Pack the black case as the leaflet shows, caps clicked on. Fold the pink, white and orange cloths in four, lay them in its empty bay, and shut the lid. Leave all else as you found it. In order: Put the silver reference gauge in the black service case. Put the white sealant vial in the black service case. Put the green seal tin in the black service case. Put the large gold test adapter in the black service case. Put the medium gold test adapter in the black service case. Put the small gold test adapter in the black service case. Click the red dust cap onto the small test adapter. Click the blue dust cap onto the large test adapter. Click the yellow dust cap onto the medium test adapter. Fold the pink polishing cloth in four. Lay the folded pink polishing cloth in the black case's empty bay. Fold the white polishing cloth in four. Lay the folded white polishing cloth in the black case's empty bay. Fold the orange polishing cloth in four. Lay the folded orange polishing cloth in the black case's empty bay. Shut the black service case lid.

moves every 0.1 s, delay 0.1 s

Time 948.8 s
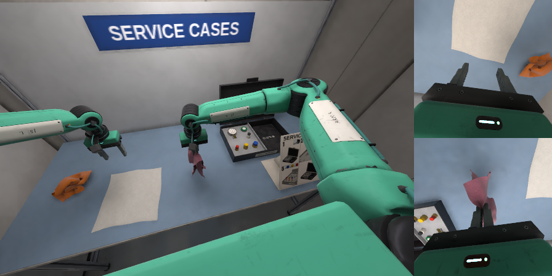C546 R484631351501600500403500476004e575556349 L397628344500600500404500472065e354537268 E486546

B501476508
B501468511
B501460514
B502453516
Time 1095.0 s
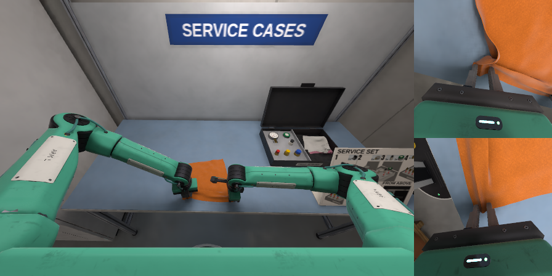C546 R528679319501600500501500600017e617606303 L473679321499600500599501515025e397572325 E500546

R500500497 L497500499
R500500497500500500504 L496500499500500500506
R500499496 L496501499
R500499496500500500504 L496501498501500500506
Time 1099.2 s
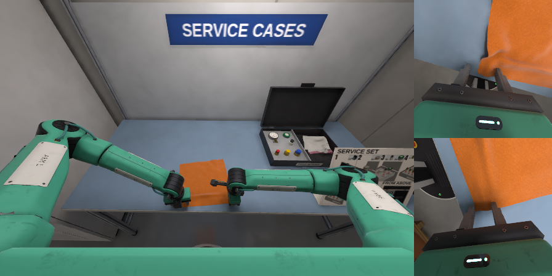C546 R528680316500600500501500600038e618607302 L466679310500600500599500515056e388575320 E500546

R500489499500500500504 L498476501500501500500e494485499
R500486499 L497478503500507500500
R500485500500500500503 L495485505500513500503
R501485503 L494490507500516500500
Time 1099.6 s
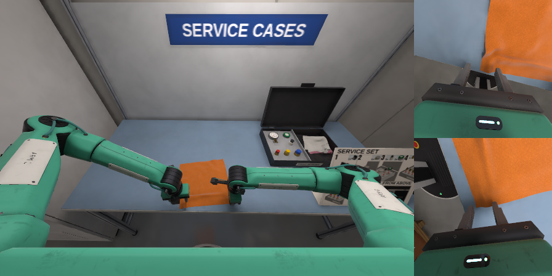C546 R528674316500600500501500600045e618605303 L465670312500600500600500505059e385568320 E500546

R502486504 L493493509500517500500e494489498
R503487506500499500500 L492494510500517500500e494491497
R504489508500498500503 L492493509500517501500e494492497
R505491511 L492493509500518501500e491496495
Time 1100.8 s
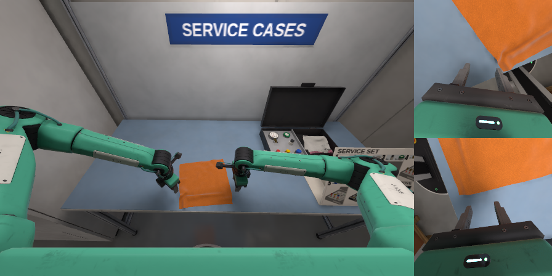C546 R534663330500600500495500600055e622596304 L455662325500600500575500434059e377559315 E500546

R505493511500498500500 L492493509500517501500e495495497
R505493511500498500500 L492494510500518500500e498491498
R506493512500498500503 L492494510500517500500
R506493512 L492494509500517500500
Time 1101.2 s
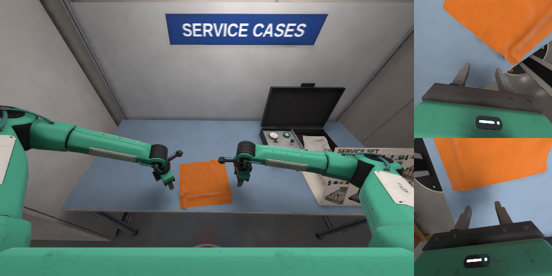C546 R536661335500600500492500600058e623594305 L452660330500600500554500416059e374558312 E500546

R505494510500499500500 L492494509500517500500
R505493511501498500500 L492493510500517500500
R506493511 L492494509500517500500e497498497
R506493510500499500500 L493495508500516501500e496500497
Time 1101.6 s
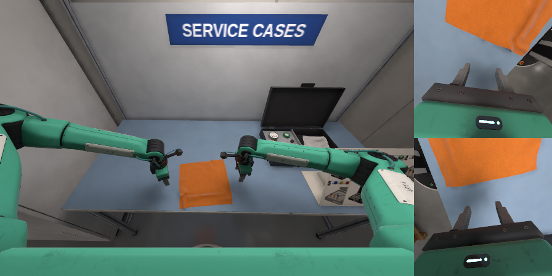C546 R539658341500600500489500599057e624591305 L448658335500600500527500404059e372554310 E500546

R504494508500499500503 L494495507500513501500
R503496506500499500500 L496496505500509500500
R502497503 L498497502500506500500
L499498500
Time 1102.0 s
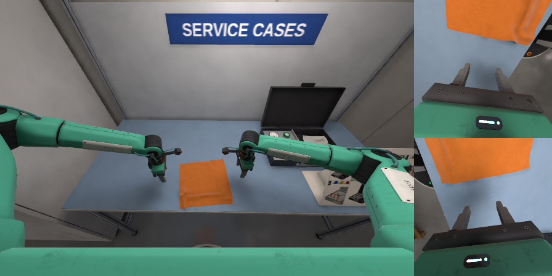C546 R541656344500600500488500599060e625589306 L446656337499600500512500401059e371553309 E500546

hold
hold
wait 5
L501500498
hold
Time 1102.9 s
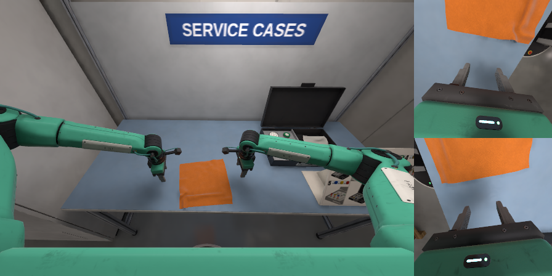C546 R541656344500600500488500599060e625589306 L446656337499600500512500401059e371553309 E500546

hold
hold
R498502500 L503501499
R494505500 L507504499
R489509499500499500500 L513509498
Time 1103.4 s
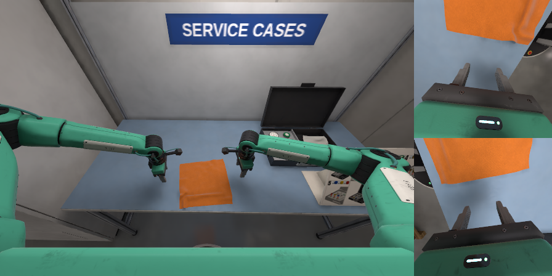C546 R539657345500600500488500599060e624590307 L447657337499600499512500401059e372554311 E500546

R484514499500499500497 L519513498501499499497
R479518499500499500500 L524516498
R476520499 L527519497
R477522500501499500500 L526521496500499500500e527517517
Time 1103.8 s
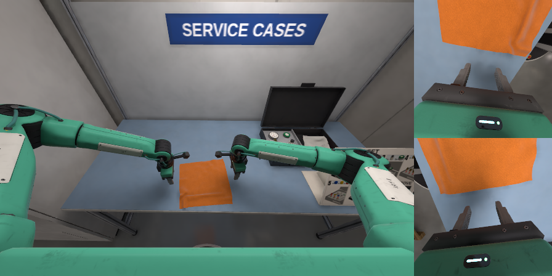C546 R531665344500600499487501599057e616595310 L457664337500600500513500401056e381560317 E500546

R480523499 L523523497e526516515
R487523498 L516523498
R493522499 L509523497
R497517499 L504517498
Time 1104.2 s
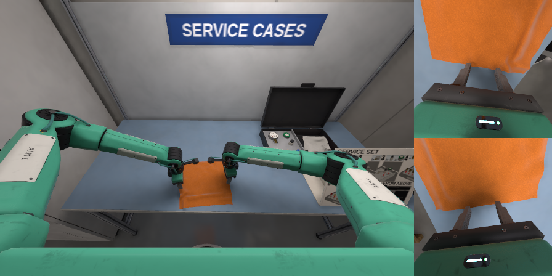C546 R524676344500600500486500599057e609601311 L464675336500600500514500401056e389568321 E500546

R498509499 L502510499
R499503499
L500500499
hold
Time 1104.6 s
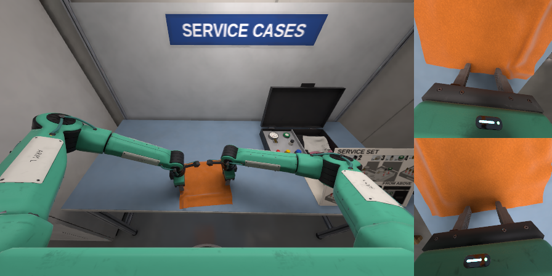C546 R524678344500600500486500599057e608602311 L465678336500600500514500401056e390570322 E500546

hold
R501500499 L500500499
R500501499 L500501499
R500501499 L500502499
R500501499 L500503499
L500503499
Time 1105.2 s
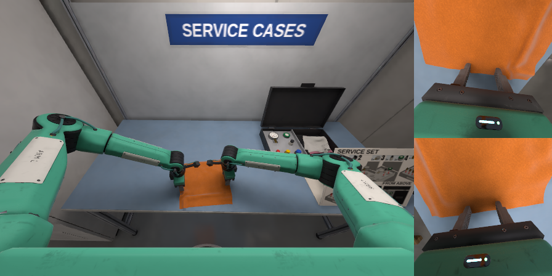C546 R524679344500600500486500599057e608603311 L465679336500600500514500401056e390571322 E500546

R500501499 L500502499
L500502499
R500501499 L500503499
R500500499500499500491 L500503499500499500493
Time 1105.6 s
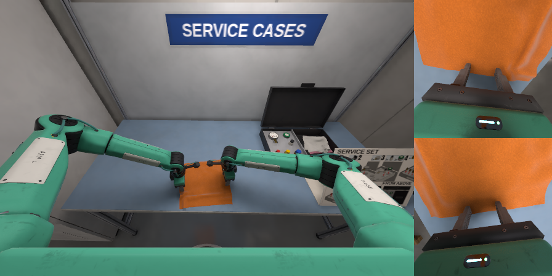C546 R524680344500600500486500599057e608603311 L465681336500600500514500401056e391571322 E500546

R500501499 L500503499
R500501500500500500500
R500501500
R500501500500500500496 L500503499501500500494
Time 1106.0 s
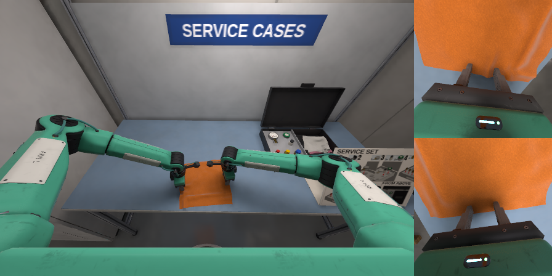C546 R524680345500600500485500599048e608603311 L465681336500600500515500401049e391572322 E500546

R500502500
L499502499
hold
R500502499500500500494 L500503499500500500495
